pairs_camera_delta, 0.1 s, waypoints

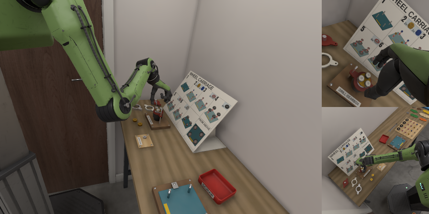R -7 -31 891, -12 87 47, 88 -13 46, 67, tips 15 6 125, 24 87 126, 6 88 125, -10 40 66. Base. Camera 533, 12 -87 -47

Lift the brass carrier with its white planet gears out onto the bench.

position x=+8 y=+5 z=-7 rotation rx=-0.3 ry=+2.5 rz=+1.4 grip=+1 thumb thumb_x=+0 thumb_y=+0 thumb_z=+0 index index_x=+0 index_y=+0 index_z=+0 middle middle_x=+0 middle_y=+1 middle_z=+0 ring ring_x=+0 ring_y=+0 ring_z=-1 | base forward=+0 left=+0 turn_left=+0.0
